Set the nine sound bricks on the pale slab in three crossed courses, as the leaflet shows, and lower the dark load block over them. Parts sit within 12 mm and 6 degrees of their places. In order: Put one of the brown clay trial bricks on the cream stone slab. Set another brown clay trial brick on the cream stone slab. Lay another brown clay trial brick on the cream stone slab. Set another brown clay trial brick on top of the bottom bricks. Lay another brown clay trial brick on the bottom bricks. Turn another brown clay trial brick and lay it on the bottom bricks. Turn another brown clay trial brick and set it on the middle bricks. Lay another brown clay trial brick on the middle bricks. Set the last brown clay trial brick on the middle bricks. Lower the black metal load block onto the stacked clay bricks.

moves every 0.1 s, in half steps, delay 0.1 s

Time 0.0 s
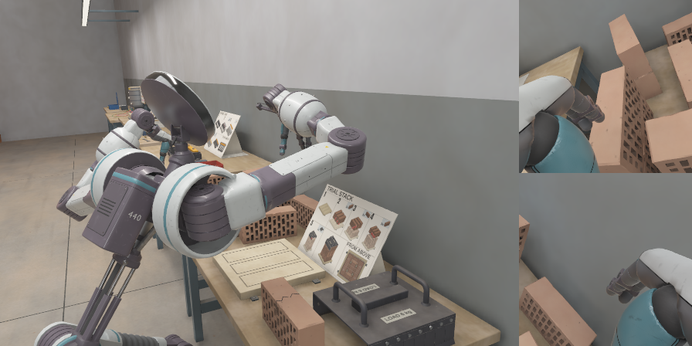C514 R532587673501600500573500569119t521486652i530630654m506630655e561567555 L397607710499600499428499431119t521513652i530370654m506370654e307629650

hold
Li499500500m500502500
Li497500500m500524498
Li494500500m500554482
Li493500499m502567454
Lm503550448
Lm502522462
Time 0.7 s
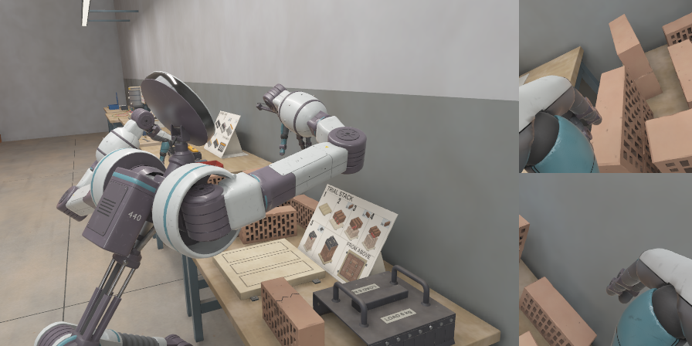C514 R532587673501600500573500569119t521486652i530630654m506630655e561567555 L397607710499600499428499431090t521514652i523373654m507434624e307629650

hold
Lm500502492
Lm500500494
Ri499500500m500498500
Ri497500500m500476498
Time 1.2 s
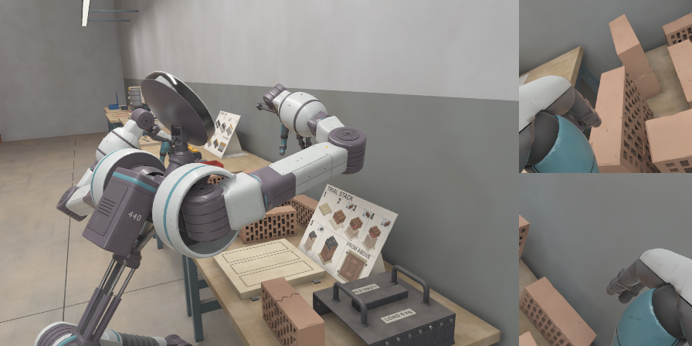C514 R532588673501600500573500569119t521486652i530630654m506630655e561567555 L397607710499600499428499431083t521514652i522375654m508446594e307629650

Ri494500500m501446482
Ri493500499m502433454
Rm502450448
Rm502478462
hold
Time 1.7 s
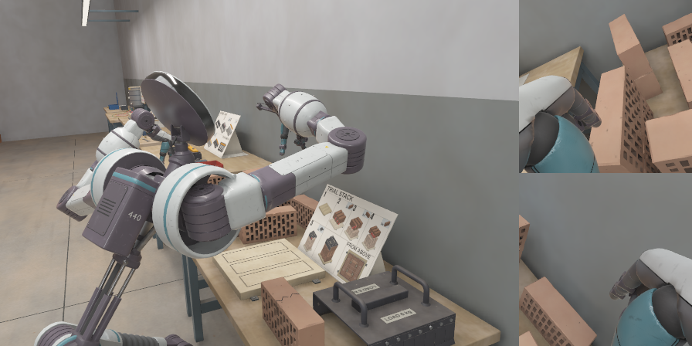C514 R532588673501600500573500569085t521486652i522626654m508557607e561567555 L397607710499600499428499431083t521514652i522375654m508445593e307629650

Rm501498492
Rm500499494
R500496500 L500498500
R500490500e496510506 L500490500e501492502
R499480498e495516512 L499480498e503484501
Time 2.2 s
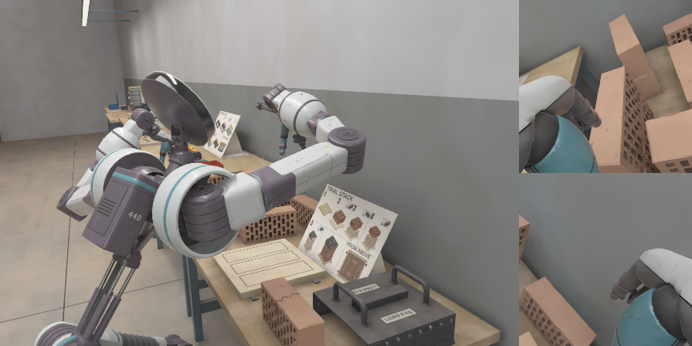C514 R532587673501600500573500569083t521486652i522625654m508554593e561567555 L397607710499600499428499431083t521514652i522375654m508445593e307629650

R499472498e492508511 L499470498e502474499
R499462498e491494509 L500462500e500466500
R499454498e489486510 L500456500e498458501
R500448500e488482511 L500450500e499452503
R501446502e485476510 L500444500502500499500e499448503
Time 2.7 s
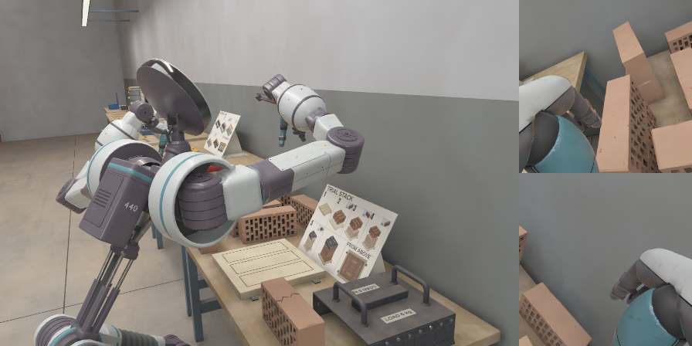C514 R532577672500600500573500569083t521486652i522625654m508554593e559567558 L396597710499600499428499431083t521514652i522375654m508445593e307621651

R500448500e488472508 L500446500e499452503
R500458500e491474505 L499458498e500460500
R500462500501500497500e491474505 L500460500e500462500
R500462500e492474502 L500462500e500460500
R500458500e491472505 L500458500e500458500
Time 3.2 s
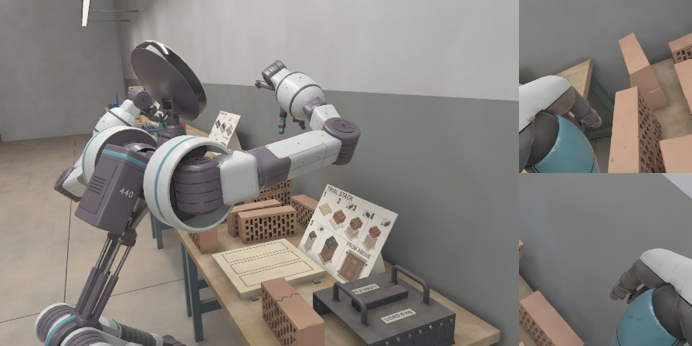C514 R532564673501600501573499569083t521486652i522625654m508554593e556561560 L397584710500600500428500431083t521514652i522375654m508445593e307609651

R500456500e491470505 L500456500e500458500
R498456501e490466503 L500456500e500458500
R500456500e490468503 L500456500e500458500
R500454500e490466503 L500454500e500456500
R500452500e490464503 L500452500e500454500
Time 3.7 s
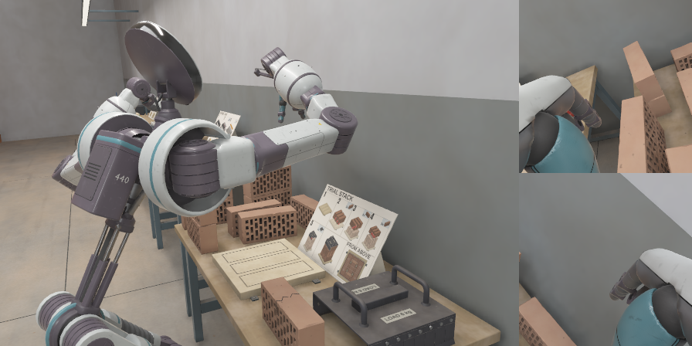C514 R532552673502600501573498569083t521486652i522625654m508554593e553553561 L396573710500600500428500431083t521514652i522375654m508445593e307597651

R500452500e490464503 L500454500e500454500
R500452500e489464501 L500452500e500454500
R497454499e489462501 L500452500e499454498
R497450499e488460499 L500450500e499452498
R500452500e488460499 L499454498e498454496
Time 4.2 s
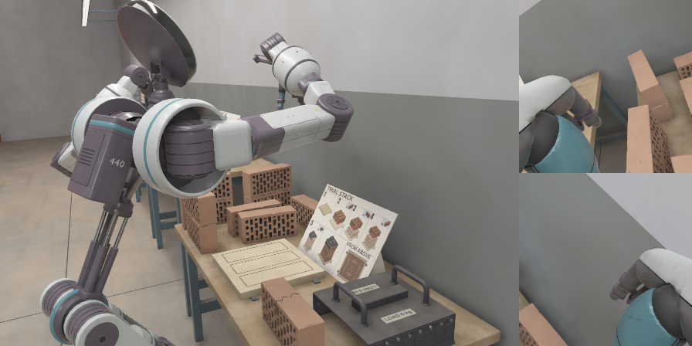C514 R532539673501600501573499569083t521486652i522625654m508554593e550543561 L397560710500600500428500431083t521514652i522375654m508445593e307585651

R502454499e487462497 L499454498e498454496
R500456500e486464498 L500456500e497456495
R500454500e483462497 L498454501e497452495
R500454500e481462498 L500454500e497452495
R500456500e480466497 L500454500e497452495
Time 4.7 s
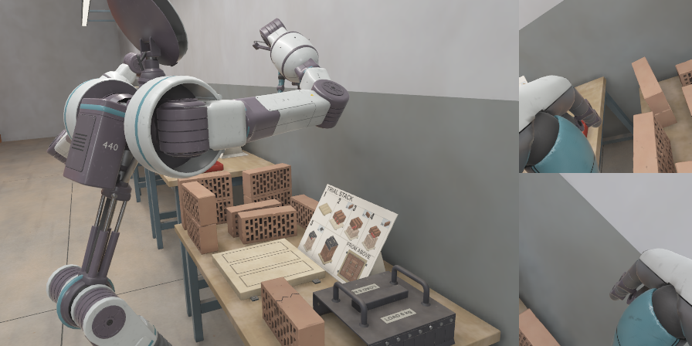C514 R532527672501600501573499569083t521486652i522625654m508554593e546532561 L396548710500600500428500431083t521514652i522375654m508445593e307572651

R500466500e478472496 L500462500e496456493
R501480502e478476491 L501474502e495462489
R501490502500500500500e479486495 L501486502e497474490
R504502503e485506501 L503496501498500501500
R502510504498500501500e492518506 L503504501
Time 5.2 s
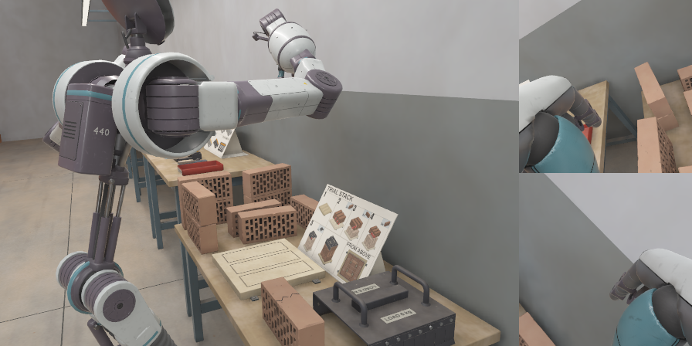C514 R532520673501600500573499569083t521486652i522625654m508554593e541525560 L396540710500600500428500431083t521514652i522375654m508445593e306561649

R501502502
hold
R499490498 L497494499
hold
hold
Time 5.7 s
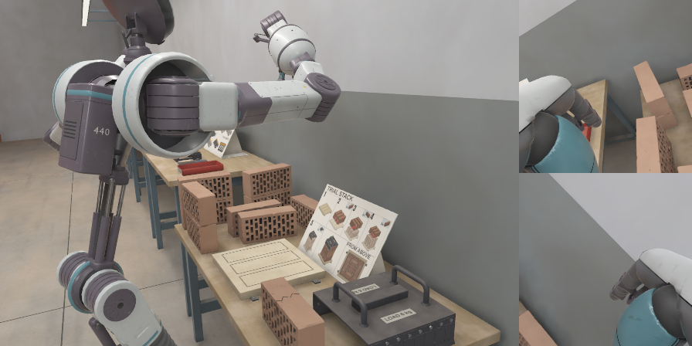C514 R532521673501600500573500569083t521486652i522625654m508554593e540527560 L397541710499600499428499431083t521514652i522375654m508445593e306560649

B501503498
B501508496
B502512494
B503516493
R495498503500500500500 B504520491
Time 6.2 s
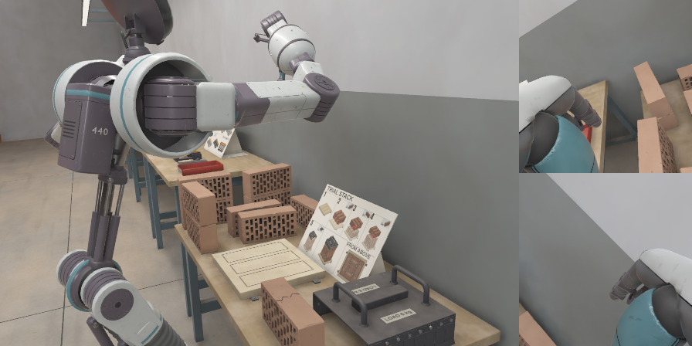C514 R533521674501600500574499568083t521486652i522625654m508554593e539527561 L397541713499600499427499432083t521514652i522375654m508445593e306561652

B504523489
B505526487
B506529486
B507532484
B507535483
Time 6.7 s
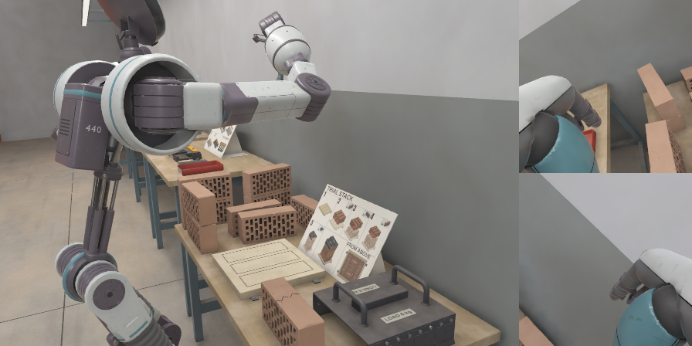C514 R532521680501600500577499564083t521486652i522625654m508554593e534527567 L399541725499600499424499435083t521514652i522375654m508445593e305561667

B507536482
B507538482
B508539481
B508539481
B508539481
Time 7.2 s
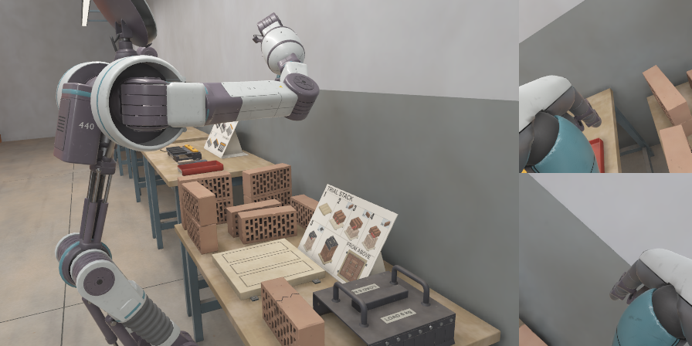C514 R532521688501600500581499559083t521486652i522625654m508554593e526527575 L402541742499600499420499440083t521514652i522375654m508445593e305561690

B507538481
B507538481
B507537482
B507535483
B507533484
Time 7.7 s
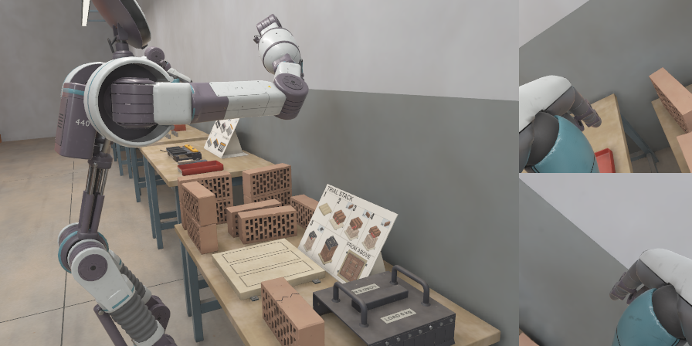C514 R533521697501600500585499553083t521486652i522625654m508554593e520527584 L407541759499600499416499446083t521514652i522375654m508445593e306560714

B506530486
B505527487
B505524488
B504521489
L501498497 B503517492
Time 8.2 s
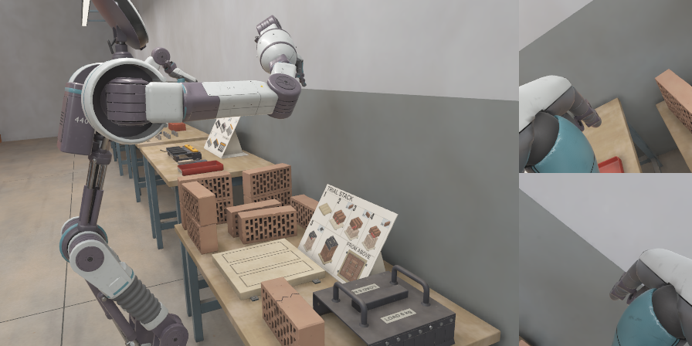C514 R534521703501600500587500549083t521486652i522625654m508554593e515527591 L412541772499600499413499450083t521514652i522375654m508445593e309561733

B502513494
B502509496
B501505497
hold
hold
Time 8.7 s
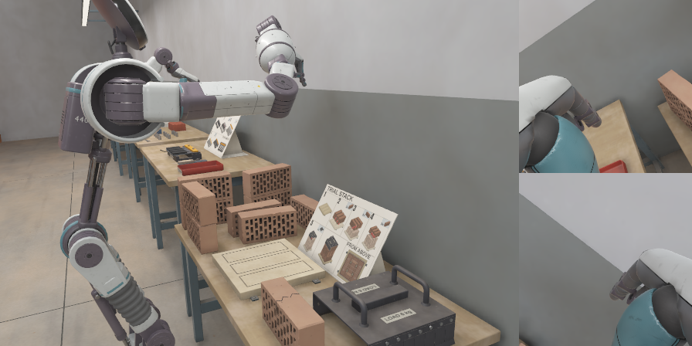C514 R535521705501600500588500547083t521486652i522625654m508554593e513527594 L413541776499600499412499452083t521514652i522375654m508445593e310560740

hold
hold
hold
R480510522499488498500t500501500i499498500e501484497 L505500502500502500500t500499500i499502500
R458520544497476499500t500505501i499494500e503466496 L513500500500504500500t500495501i499506500
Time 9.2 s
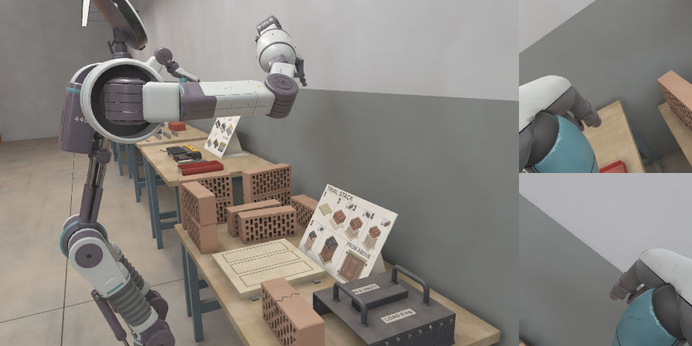C514 R535521705501600500588500548083t521486652i522625654m508554593e513527594 L414541776499600499412499452083t521514652i522375654m508445593e310561740

R443526556496470497500t500508501i500492500e496468506 L521498498500506500500t500492501i500508500
R439536561497466499500t500510501i500493499e490496521 L528500497502508499500t500490501i500507499
R436538564499464498500t500511500e486516530 L539498498503512501500t500489500
R440548562499464498500t500511500i500495499e484528531 L554502495503514501500t500489500i500505499
R442552559499464498500t500511500e483530529 L564500494502518499500t500489500
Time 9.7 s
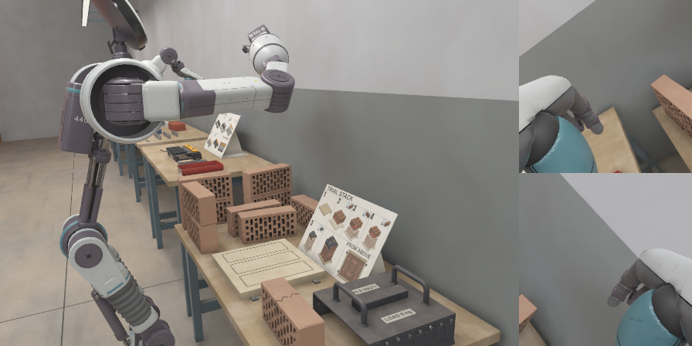C514 R519530720504600497570500572063t522500653i522612655m508554593e511523598 L421541775498600501409498459063t522500653i522388655m508445593e310554742

R448550552499466498500t500505500i500496500 L569498494502520499500t500495500i500504500
R461544538499474498500t500503500i500497500 L557500493502516499500t500497500i500503500e496416513
R474530524502482499500t500510500i500488500m500500497 L540500495503510496500t500490500i501512500m500501497e496440506
R480524517502486499500t500502500i500499500m500501500 L532500497500508496500t500498500i500501500m500501500e510488506
R480524517502486499500 L533500499500510496500
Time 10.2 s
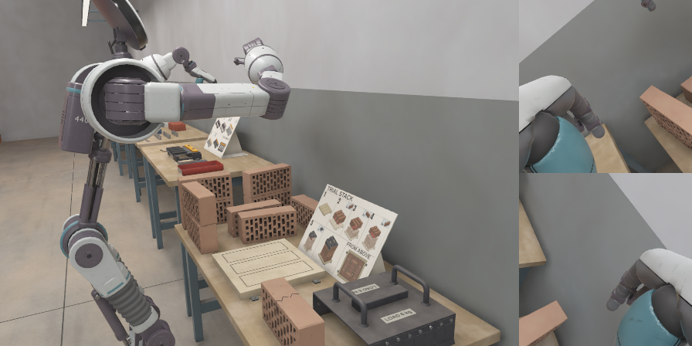C514 R509541731506600496551500586047t522511653i522603655m508554592e507529604 L435541774497600503404498472047t522489653i522397655m508446592e310533746

R483530520500486500500m500500502 L535506498501510497500
R481532525499484498500 L546504499502512499500
R473546527499478498500 L563506497503518501500
R466562531499472498500 L581512492503524501500
R469570532500468496500e487534509 L597514491504528500500
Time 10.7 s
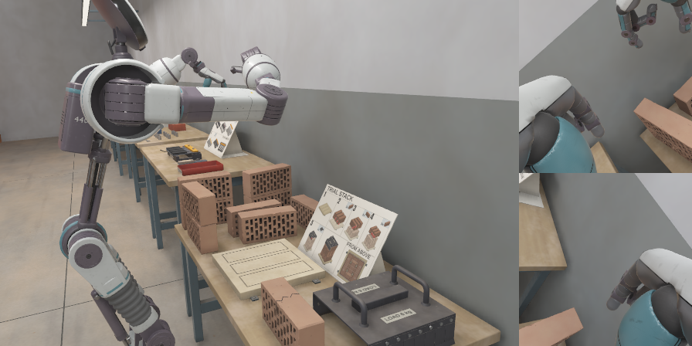C514 R502551737508600497535500593051t522509653i522607655m508554593e505535607 L448542773499600504401499485050t522491653i522393655m508446593e325544750

R471574531500468496500e488534506 L605518491506530499500
R473576525501470497500e488538504 L607524490506530499500
R475576522501470497500e497522499 L605534489504530500500
R481570519501472497500e502510495 L602536488506532499500
R485566514501474497500e498518496 L598542490506532499500
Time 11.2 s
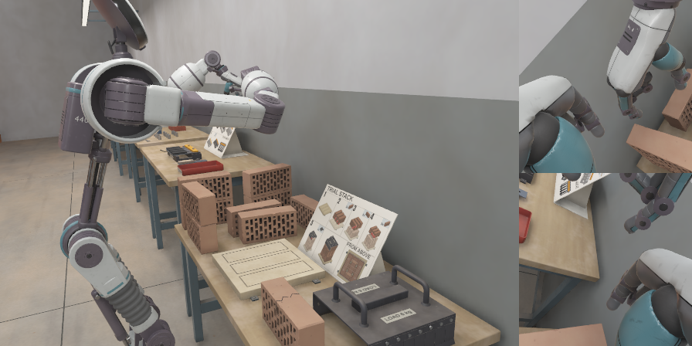C514 R495570744513599499508500600051t522509653i522607655m508554593e502543609 L475549771500600507401499512050t522491653i522393655m508446593e356554751

R486568512502474499500e495532498 L595550492505530497500
R489558510502476499500e498518496 L582548494504526498500
R496534505e500506496 L547530496504516498500
R498508501502496499500e501498497
hold
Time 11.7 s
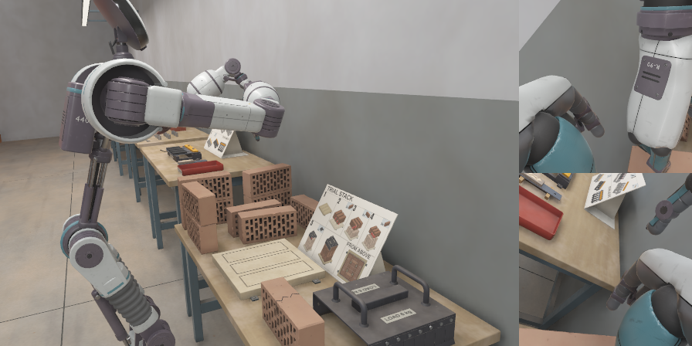C514 R494583747515599501490500599051t522509653i522607655m508554593e502546609 L495559770502599510406499534051t522491653i522393655m508446593e377558748

R495500498
hold
L503502501
R505502502 L505504502
R504500500
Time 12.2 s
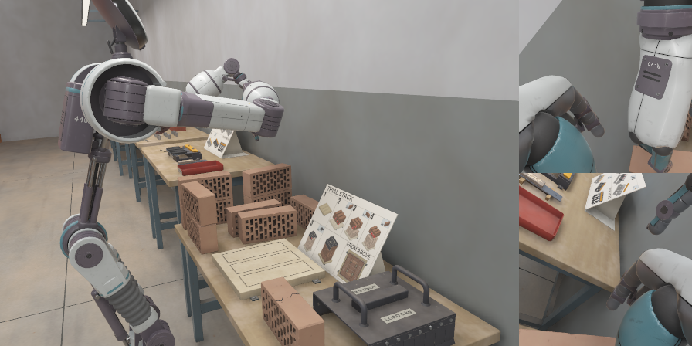C514 R493583747515599502490500599051t522509653i522607655m508554593e502546609 L494559770503599511406499534051t522491653i522393655m508446593e376558748

hold
hold
hold
hold
Le491490505
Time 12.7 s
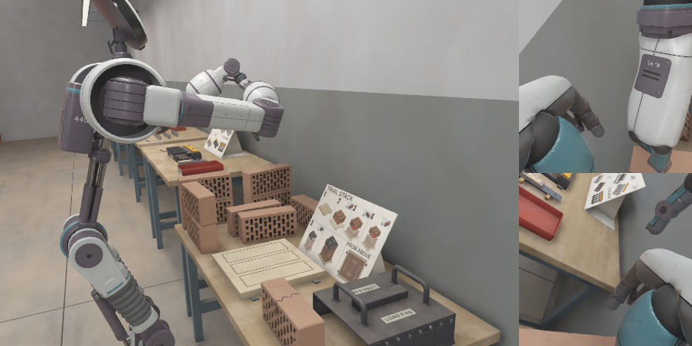C514 R493583746515599502490500599051t522509653i522607655m508554593e502546609 L494559770503599511406499534051t522491653i522393655m508446593e376558748

Le478470514
Le469456518
Le467452519
Le468452516
L500500500e472452515
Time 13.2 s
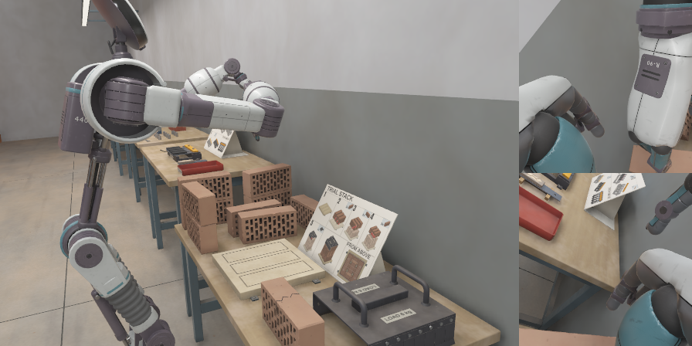C514 R493583746515599502490500599051t522509653i522607655m508554593e502546609 L495559770503599511406499534051t522491653i522393655m508446593e371550751

Le474452511
Le476454510
Le478454509
Le481458507
Le483458506
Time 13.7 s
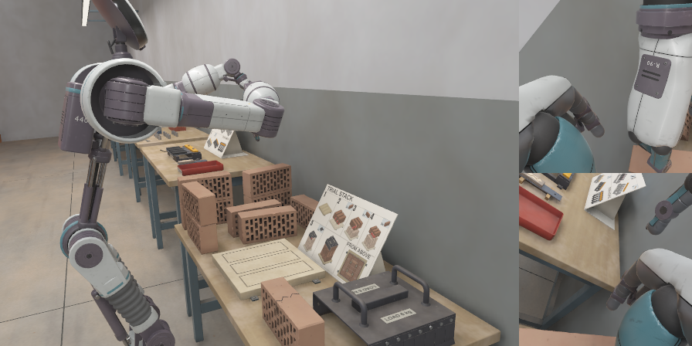C514 R493584746515599502490500599051t522509653i522607655m508554593e502546609 L495559769503599511406499534051t522491653i522393655m508446593e365538754

Le485456506
Le487458505
Le486458503
Le489460501
Le491464500
